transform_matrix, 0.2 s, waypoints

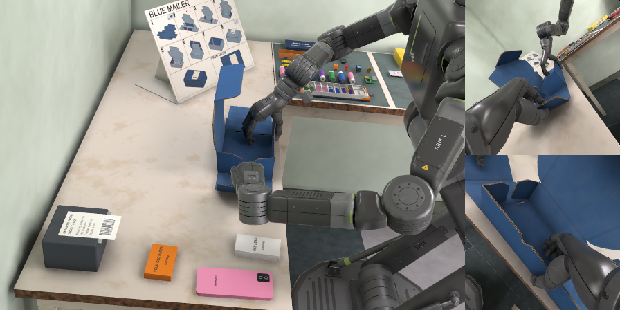R 418 -63 839, -8 -2 -100, 94 33 -8, 59, tips 16 12 124, 20 91 124, 4 79 125, -12 79 121, -27 81 109. L 448 214 859, 5 -54 -84, -9 83 -54, 0, tips 15 -38 124, 17 -50 125, 6 -44 64, -10 -41 57, -22 -41 52. Base. Camera 496 1343 1694, 0 -84 -55, -99 -6 9
right matrix: -0.328 0.941 -0.081 0.418 0.945 0.327 -0.024 -0.063 0.004 -0.085 -0.996 0.839; gripper: 0.059; thumb: 0.016 0.012 0.124; index: 0.020 0.091 0.124; middle: 0.004 0.079 0.125; ring: -0.012 0.079 0.121; little: -0.027 0.081 0.109
left matrix: -0.995 -0.087 0.054 0.448 -0.102 0.834 -0.542 0.214 0.002 -0.545 -0.839 0.859; gripper: 0.000; thumb: 0.015 -0.038 0.124; index: 0.017 -0.050 0.125; middle: 0.006 -0.044 0.064; ring: -0.010 -0.041 0.057; little: -0.022 -0.041 0.052
base: 0.000 0.000 0.000

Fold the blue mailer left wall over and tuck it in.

right matrix: -0.333 0.934 -0.132 0.412 0.943 0.329 -0.050 -0.065 -0.003 -0.142 -0.990 0.825; gripper: 0.044; thumb: 0.015 0.014 0.124; index: 0.021 0.086 0.125; middle: 0.004 0.080 0.125
left matrix: -0.995 -0.087 0.053 0.449 -0.102 0.835 -0.541 0.215 0.003 -0.544 -0.839 0.858; thumb: 0.017 -0.057 0.117; index: 0.020 -0.032 0.117; middle: 0.006 -0.045 0.063; ring: -0.011 -0.042 0.056; little: -0.021 -0.041 0.051
